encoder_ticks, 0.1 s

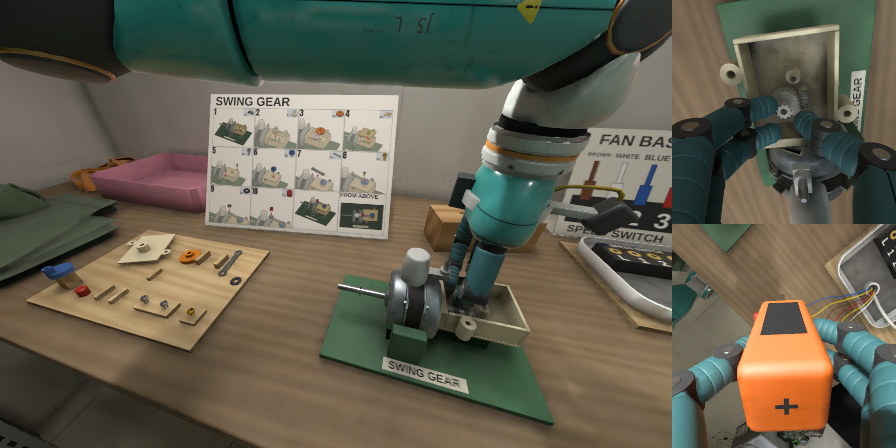R joints 90 100 -58 125 -67 96 -83, 334 -332 327, -1 0 -100, 67 -74 0, 36, tips 0 -26 145, 12 27 146, -12 26 147. L joints 87 9 -74 80 -109 88 -114, 397 -123 82, 4 1 -100, -93 36 -4, 10, tips 0 16 145, 12 -13 146, -12 -9 145. Torso joints 473. Base. Head 5 32. Camera 197 8 286, 84 8 -53, 9 -100 0
3067,3188,1393,3466,1290,3145,1099,36,0,-26,145,12,27,146,-12,26,147,3037,2153,1209,2955,813,3053,753,10,0,16,145,12,-13,146,-12,-9,145,473,0,0,2048,2109,2413

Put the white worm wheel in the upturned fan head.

3068,3188,1393,3464,1291,3147,1099,21,0,4,132,12,2,138,-12,1,138,3037,2153,1210,2954,813,3053,751,14,0,16,145,12,-19,147,-12,-14,146,473,0,0,2048,2108,2412
